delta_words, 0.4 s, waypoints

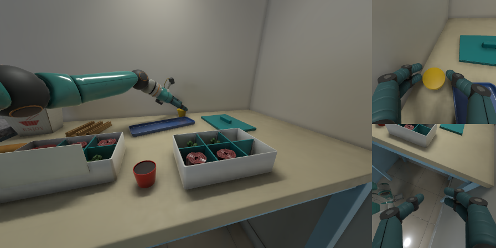R 355 99 35, -30 76 58, 78 -16 61, 39, tips 0 -29 146, 12 27 146, -12 28 147. L -22 139 628, 66 54 52, 52 17 -84, 47, tips 0 32 145, 12 -31 146, -12 -32 147. Base. Head 32 20. Camera 195, 0 35 94, 100 0 0

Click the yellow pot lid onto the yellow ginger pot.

R right 0 open 1t500500499i500500500m500500499 L left 4 up 3 near 2 tipaway 1 cw 2 tipleft 3 close 24t500487500i500511500m500513500 B500500500
